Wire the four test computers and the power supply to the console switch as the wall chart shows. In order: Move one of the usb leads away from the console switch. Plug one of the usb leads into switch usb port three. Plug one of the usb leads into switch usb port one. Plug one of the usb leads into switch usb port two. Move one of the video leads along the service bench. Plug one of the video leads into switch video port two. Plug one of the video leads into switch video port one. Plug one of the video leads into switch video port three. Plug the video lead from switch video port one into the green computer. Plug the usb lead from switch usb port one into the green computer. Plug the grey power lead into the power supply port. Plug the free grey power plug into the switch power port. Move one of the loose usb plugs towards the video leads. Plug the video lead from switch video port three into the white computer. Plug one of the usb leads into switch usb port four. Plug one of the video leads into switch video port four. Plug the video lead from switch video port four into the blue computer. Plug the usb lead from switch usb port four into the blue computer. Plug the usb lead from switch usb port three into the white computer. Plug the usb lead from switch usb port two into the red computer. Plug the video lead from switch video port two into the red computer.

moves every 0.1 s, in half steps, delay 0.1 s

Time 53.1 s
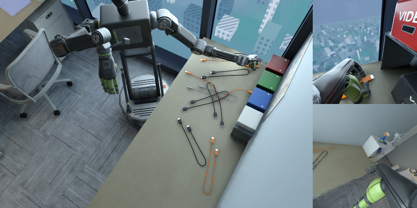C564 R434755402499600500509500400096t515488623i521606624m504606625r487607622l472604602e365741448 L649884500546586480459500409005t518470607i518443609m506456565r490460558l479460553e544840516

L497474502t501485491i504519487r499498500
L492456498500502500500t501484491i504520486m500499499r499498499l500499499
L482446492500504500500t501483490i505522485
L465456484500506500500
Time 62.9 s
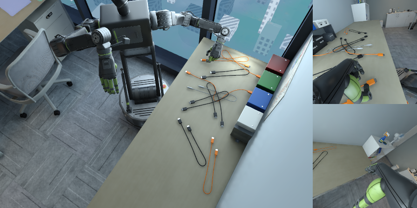C564 R434755402499600500510500400096t515488623i521606624m504606625r487607622l472604602e366741448 L561878518451587506513501599018t517476606i517430608m506456574r490460566l478461560e525834573

hold
hold
hold
L487508505503496501500
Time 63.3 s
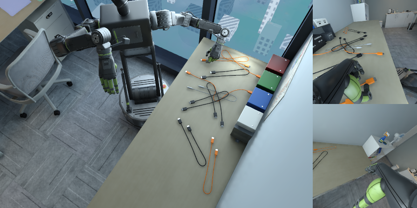C564 R434755402499600500509500400096t515488623i521606624m504606625r487607622l472604602e365741447 L561879518451587506513501599018t517476606i517430608m506456574r490460566l478461560e525835572

L477516509503494501500
L482518508
L491514505
L497514502
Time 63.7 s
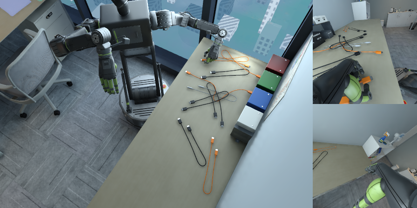C564 R433755402499600500509500400096t515488623i521606624m504606625r487607622l472604602e365741447 L558883519450587506511500599018t517476606i517430608m506456574r490460566l478461560e522836574

L498514501
L498512501
L497508499
L497504499
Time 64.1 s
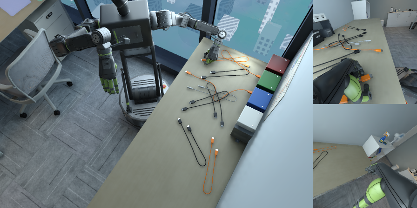C564 R434755402499600500509500400096t515488623i521606624m504606625r487607622l472604602e366741447 L558886519450586506511500599018t517476606i517430608m506456574r490460566l478461560e521837573

hold
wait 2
L498498501t500495500i500504501
L499496498
Li501505500
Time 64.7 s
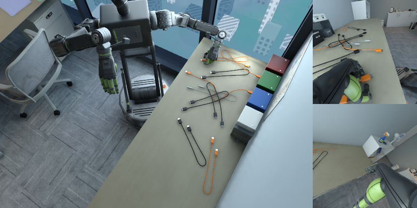C564 R434755402499600500509500400096t515488623i521606624m504606625r487607622l472604602e366741447 L558886519450587505511500599017t517475606i517431608m506456574r490460566l478461560e521837573

Li501505500
Lt501499500i501505500
Lt500503500i500505500
Li500505500
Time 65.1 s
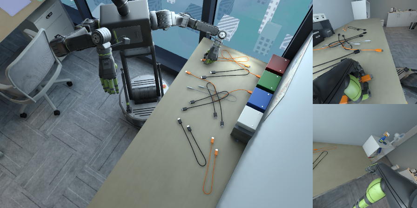C564 R434755402499600500509500400096t515488623i521606624m504606625r487607622l472604602e366741447 L558886519450587506511500599009t517471606i518437608m506456574r490460566l478461560e521837573

Li500505500
Li501505500
Li501506500
Li501506499
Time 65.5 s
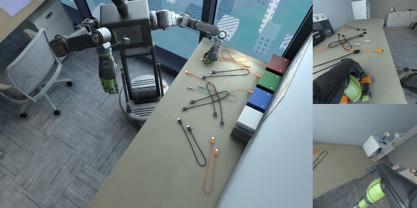C564 R434755402499600500509500400096t515488623i521606624m504606625r487607622l472604602e365741447 L558886519450587506511500599009t517474606i518443608m506456574r490460566l478461560e521837573

Lt500498500i500501499
Lt500495498i500502497m500500499r500499499l501500498
Lt501493497i501504496m500500497r500500497
Ll501499497
